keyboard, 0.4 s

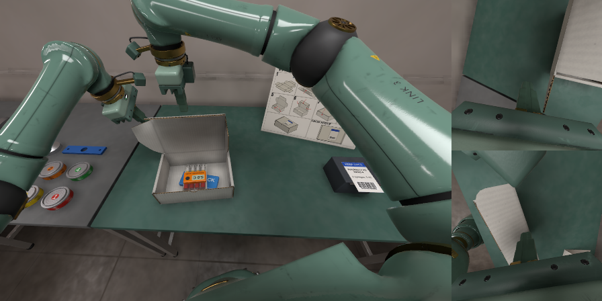R -119 232 374, 0 100 9, -1 -9 100, 0. L -266 305 406, 20 93 32, 7 31 -95, 0. Base. Head -16 48. Camera 504, 0 74 67, 100 0 0

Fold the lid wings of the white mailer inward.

R> a8 f8 w2 q2 l1 L> a4 f1 s8 q1
